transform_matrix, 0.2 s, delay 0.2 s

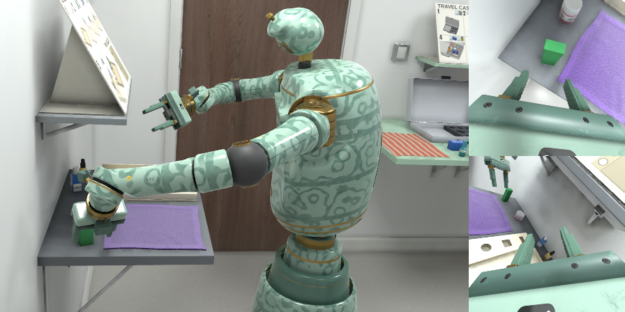R 542 -54 216, 66 73 -18, 53 -29 79, 50. L 602 396 57, 29 -49 -82, -86 -51 0, 68. Base. Camera 298 1506 679, -1 -94 -34, -100 -2 8
right matrix: -0.527 0.534 0.661 0.542 0.621 -0.288 0.728 -0.054 0.580 0.795 -0.180 0.216; gripper: 0.050
left matrix: 0.420 -0.859 0.292 0.602 -0.707 -0.512 -0.488 0.396 0.569 -0.002 -0.823 0.057; gripper: 0.068
base: 0.000 0.000 0.000

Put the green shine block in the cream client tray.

right matrix: -0.328 0.585 0.742 0.567 0.708 -0.368 0.603 -0.083 0.626 0.723 -0.293 0.217
